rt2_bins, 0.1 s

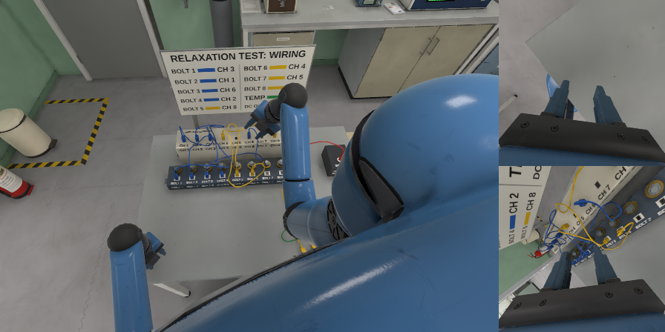R 527 -375 1125, 47 21 -86, -80 -31 -51, 40. L 411 106 923, 0 -1 -100, 29 -96 1, 44. Base. Head -36 57. Camera 88 -40 1750, 44 -32 -84, -58 -81 0

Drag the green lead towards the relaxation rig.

0 128 128 128 128 128 128 147 128 128 128 128 128 128 136 123 123 115 128 128
